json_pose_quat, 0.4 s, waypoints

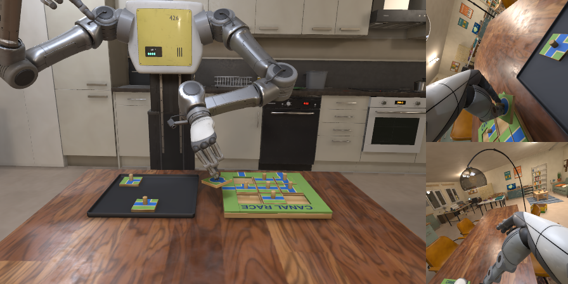R 594 -150 493, 22 75 -62, 98 -18 13, 104, tips 9 -10 133, 25 112 135, 7 113 135, -11 113 131. L 641 181 87, 10 44 -89, -99 9 -6, 0, tips 16 -38 135, 17 -61 136, 7 -49 68, -11 -46 60. Camera 1333 140 351, -97 5 -25, 5 100 1
{"right": {"position": [0.594, -0.150, 0.493], "rotation": [0.232, -0.675, -0.596, -0.368], "gripper": 0.104, "thumb": [0.009, -0.010, 0.133], "index": [0.025, 0.112, 0.135], "middle": [0.007, 0.113, 0.135], "ring": [-0.011, 0.113, 0.131]}, "left": {"position": [0.641, 0.181, 0.087], "rotation": [0.191, -0.661, 0.714, 0.132], "gripper": 0.000, "thumb": [0.016, -0.038, 0.135], "index": [0.017, -0.061, 0.136], "middle": [0.007, -0.049, 0.068], "ring": [-0.011, -0.046, 0.060]}}

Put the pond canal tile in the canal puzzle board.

{"left": {"position": [0.654, 0.233, 0.087], "rotation": [0.163, -0.803, 0.544, 0.182], "thumb": [0.017, -0.051, 0.131], "index": [0.019, -0.050, 0.132], "middle": [0.007, -0.049, 0.067]}}
